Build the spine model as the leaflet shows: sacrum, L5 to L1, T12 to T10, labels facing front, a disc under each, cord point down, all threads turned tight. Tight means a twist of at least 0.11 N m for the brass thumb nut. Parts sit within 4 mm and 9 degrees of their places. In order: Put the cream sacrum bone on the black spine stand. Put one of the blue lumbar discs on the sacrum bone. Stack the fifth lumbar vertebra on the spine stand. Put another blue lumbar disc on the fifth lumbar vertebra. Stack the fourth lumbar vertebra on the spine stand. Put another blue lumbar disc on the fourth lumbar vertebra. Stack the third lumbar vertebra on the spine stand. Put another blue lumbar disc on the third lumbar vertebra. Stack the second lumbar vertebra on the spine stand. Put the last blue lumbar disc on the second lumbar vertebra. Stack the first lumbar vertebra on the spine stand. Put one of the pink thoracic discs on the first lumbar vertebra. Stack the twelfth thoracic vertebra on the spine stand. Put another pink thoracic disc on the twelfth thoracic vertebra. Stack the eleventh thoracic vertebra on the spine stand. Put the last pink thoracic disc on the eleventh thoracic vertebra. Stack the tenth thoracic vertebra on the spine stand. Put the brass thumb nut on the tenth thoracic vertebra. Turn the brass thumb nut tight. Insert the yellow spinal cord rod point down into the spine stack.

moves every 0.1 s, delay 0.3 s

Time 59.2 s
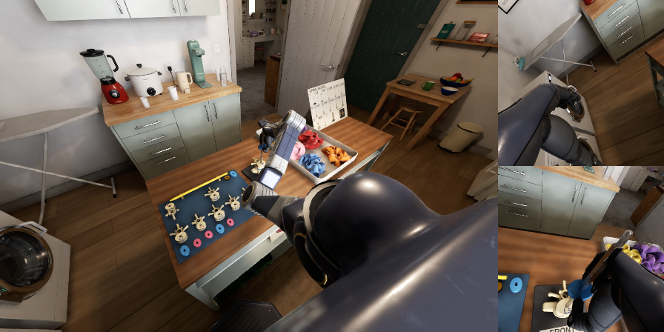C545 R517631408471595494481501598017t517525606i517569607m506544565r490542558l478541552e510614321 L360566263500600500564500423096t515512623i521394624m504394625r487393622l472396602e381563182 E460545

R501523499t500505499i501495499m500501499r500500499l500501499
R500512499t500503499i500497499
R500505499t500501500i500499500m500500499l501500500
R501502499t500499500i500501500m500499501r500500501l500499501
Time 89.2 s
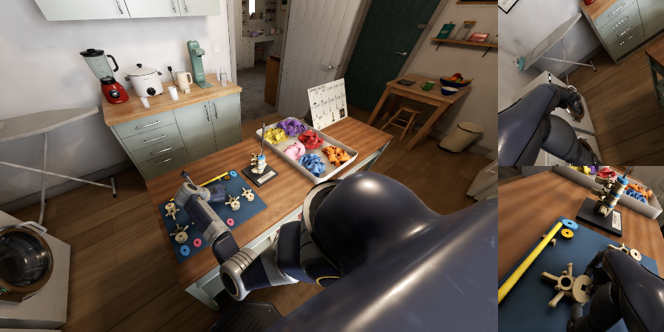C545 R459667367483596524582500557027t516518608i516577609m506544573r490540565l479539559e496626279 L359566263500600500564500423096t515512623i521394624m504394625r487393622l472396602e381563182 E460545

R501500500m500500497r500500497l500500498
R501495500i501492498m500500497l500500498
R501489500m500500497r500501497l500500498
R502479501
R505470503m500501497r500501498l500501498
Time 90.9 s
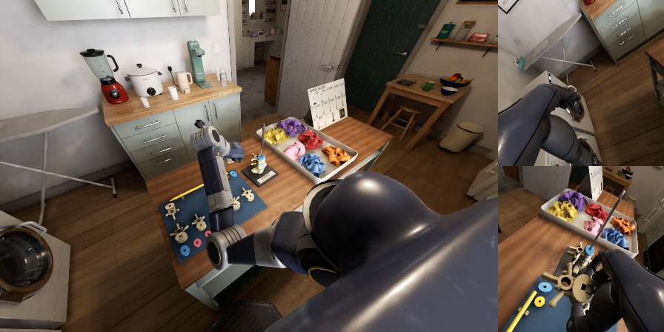C545 R484615384482596523580500560025t516520607i516575608m506545563r490543556l478542551e485614295 L360566263500600500564500423096t515512623i521394624m504394625r487393622l472396602e381563182 E460545

R529459519
R532463521501499500500
R537471523501499500500
R541479525
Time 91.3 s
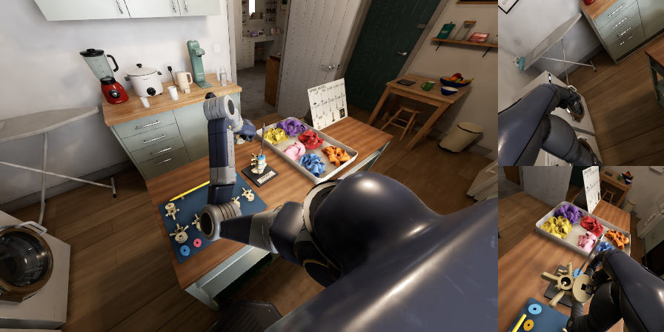C545 R493598391482596523579501561025t516520607i516575608m506545563r490543556l478542551e482606305 L360566263500600500564500423096t515512623i521394624m504394625r487393622l472396602e381563182 E460545

R544490526500499500500
R544499525
R535504520
R523505513
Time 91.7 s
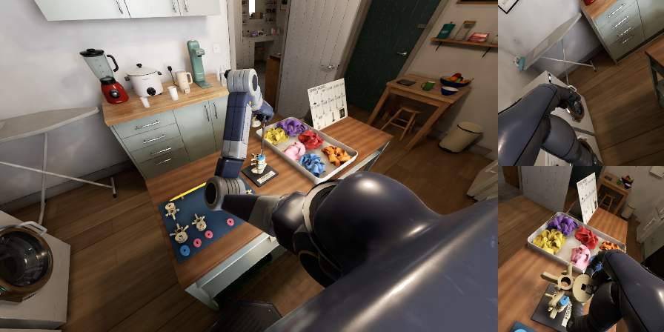C545 R510586402482596523578500562025t516520607i516575608m506545563r490543556l478542551e484595319 L360565263500600500564500423096t515512623i521394624m504394625r487393622l472396602e381563182 E460545

R511503506501500500500
hold
R501500499501500500500
hold
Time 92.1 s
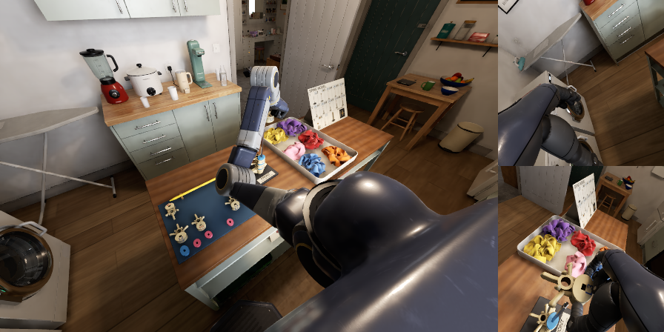C545 R523588409482596522578501563025t516520607i516575608m506545563r490543556l478542551e491592327 L359565263500600500564500423096t515512623i521394624m504394625r487393622l472396602e381563181 E460545

R500501498
R493501497500501500500
R486502496500502501500
R485505495500502501500
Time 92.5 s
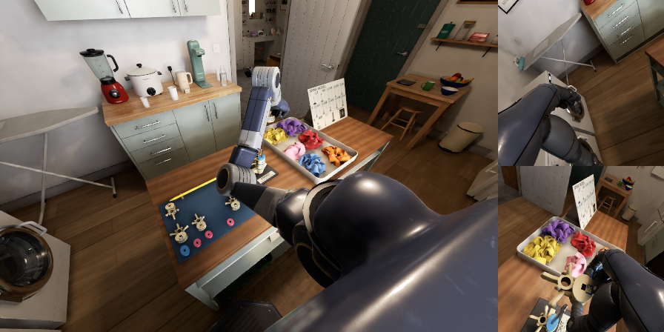C545 R523587410481596523578500563025t516520607i516575608m506545563r490543556l478542551e492592328 L360565263500600500564500423096t515512623i521394624m504394625r487393622l472396602e381563182 E460545

R488507496
R495507498500501500500
R499506499
R501504499
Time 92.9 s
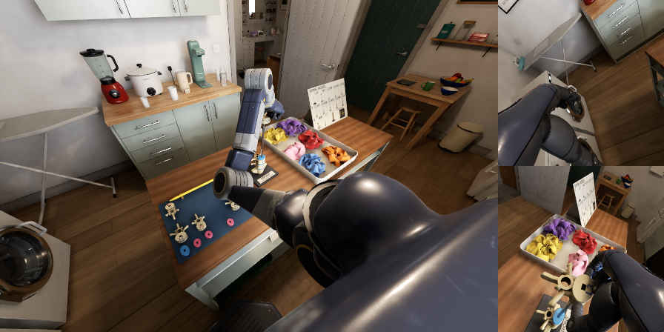C545 R517589408481595523579501561025t516520607i516575608m506545563r490543556l478542551e490593325 L360566263500600500564500423096t515512623i521394624m504394625r487393622l472396602e381563182 E460545

R501502499
hold
hold
R501505499
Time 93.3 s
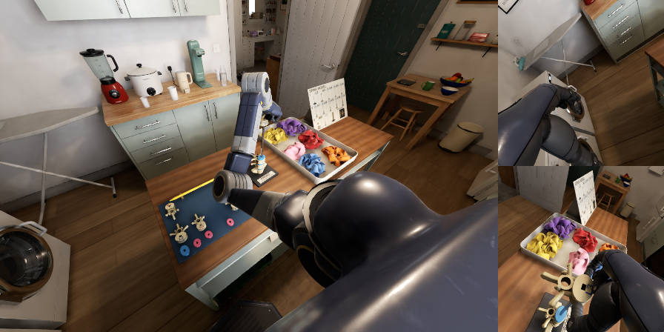C545 R516591408481595523580501560025t516520607i516575608m506545563r490543556l478542551e489595324 L360565263500600500564500423096t515512623i521394624m504394625r487393622l472396602e381563182 E460545

R501510499
R501513500
R501514500e499507494
R501523499e500512490
R501533499e503519487
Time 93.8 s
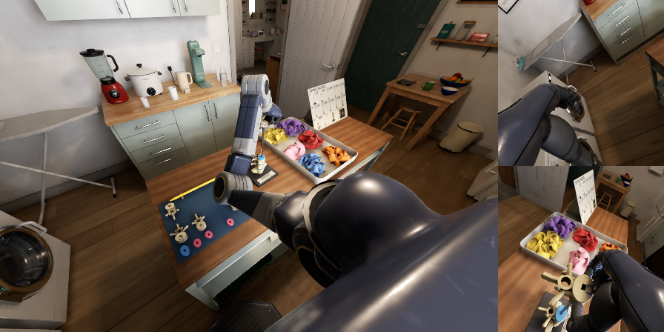C545 R516593408482595523580501560025t516520607i516575608m506545563r490543556l478542551e489596323 L360565263500600500564500423096t515512623i521394624m504394625r487393622l472396602e381563182 E460545

R501544499e506525483
R501552499e508528480
R501555499e510527479
R501555499e510525480
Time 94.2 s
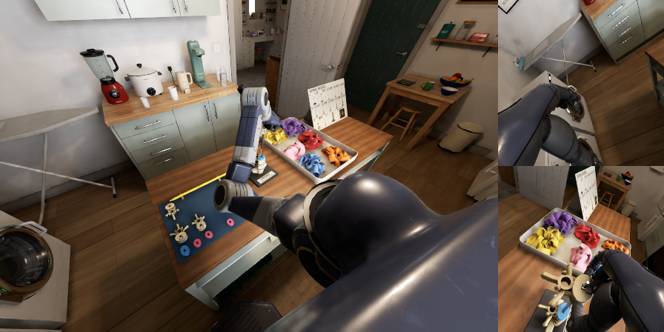C545 R516603408482595523580501560025t516520607i516575608m506545563r490543556l478542551e490602319 L360566263500600500564500423096t515512623i521394624m504394625r487393622l472396602e381563182 E460545

R501547499
R501537499
R501524499
R501513499t501506499i501494499
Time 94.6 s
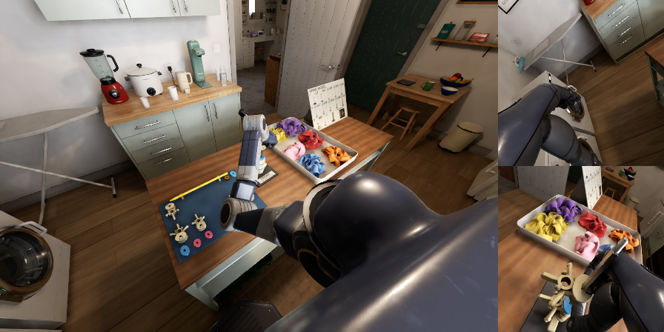C545 R516629408482596523580501561025t516520607i516575608m506545563r490543556l478542551e495615309 L359565263500600500564500423096t515512623i521394624m504394625r487393622l472396602e381563182 E460545

Rt500502500i500498500
R501502499t499499500i500501500
Rt499498500i500502500
Rt499497501i499503500
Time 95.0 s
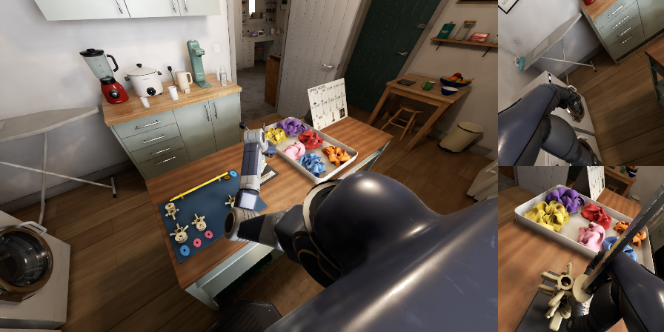C545 R516637408481595523580501560026t516519607i516575608m506545563r490543556l478542551e496617307 L360565263500600500564500423096t515512623i521394624m504394625r487393622l472396602e381563182 E460545

Rt499496503i499504503
Rt499496504i499504504m500499505r500498504l501498503
R500500500t500497503m500498507r500499504l500499503
Rm500498508r500498507l501498506
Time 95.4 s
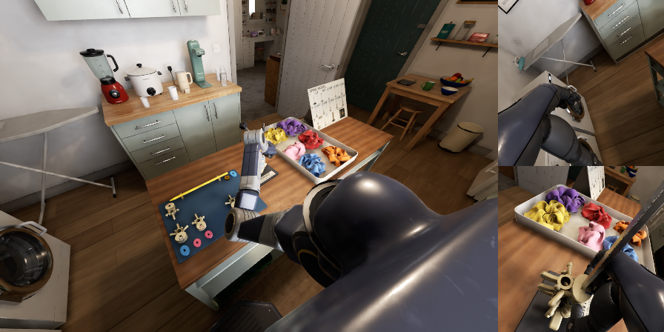C545 R517638408481595523580501560031t515516608i516579609m506545563r490543556l478542551e496618306 L360565263500600500564500423096t515512623i521394624m504394625r487393622l472396602e381563182 E460545

Rm500500506r500500504l500499503
Rm500501506l501498503
Rm500502505r500500502l501499503
Rm500501504r500500502
